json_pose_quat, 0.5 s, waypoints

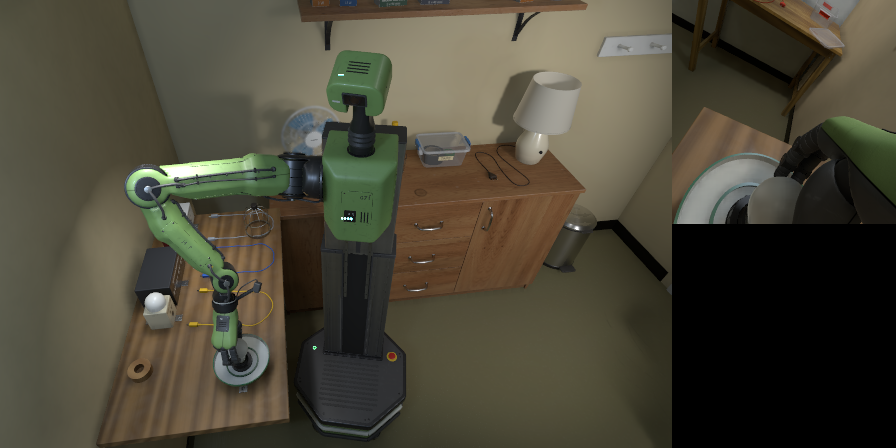R 356 -298 122, -13 2 -99, 99 4 -13, 49, tips 12 15 124, 25 79 126, 7 79 125, -10 40 62. Base. Camera 886 44 1120, -72 -9 -68, -13 99 0
{"arm": {"position": [0.356, -0.298, 0.122], "rotation": [0.054, -0.691, -0.720, 0.039], "gripper": 0.049, "thumb": [0.012, 0.015, 0.124], "index": [0.025, 0.079, 0.126], "middle": [0.007, 0.079, 0.125], "ring": [-0.010, 0.040, 0.062]}, "base": [0.000, 0.000, 0.000]}

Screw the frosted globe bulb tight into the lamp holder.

{"arm": {"position": [0.356, -0.297, 0.118], "rotation": [0.015, -0.284, -0.957, 0.051], "gripper": 0.054, "thumb": [0.012, 0.012, 0.124], "index": [0.025, 0.080, 0.126], "middle": [0.007, 0.081, 0.125]}, "base": [0.000, 0.000, -0.001]}
